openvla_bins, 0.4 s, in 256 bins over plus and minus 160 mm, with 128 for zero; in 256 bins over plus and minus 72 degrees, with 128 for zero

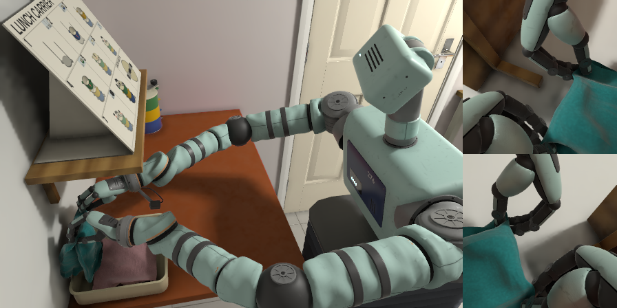R -358 132 797, -77 59 25, -44 -21 -87, 0, tips 14 32 105, 17 46 105, 4 41 107. L -339 187 721, -78 58 24, 62 77 14, 0, tips 14 -35 102, 18 -50 104, 3 -44 104. Base. Camera 753, 1 -80 -59

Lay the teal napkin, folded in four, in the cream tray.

149 143 144 130 133 121 1 128 128 128 128 128 128 128 128 128 149 143 145 130 134 120 0 128 128 128 128 128 128 128 128 128 128 128 128
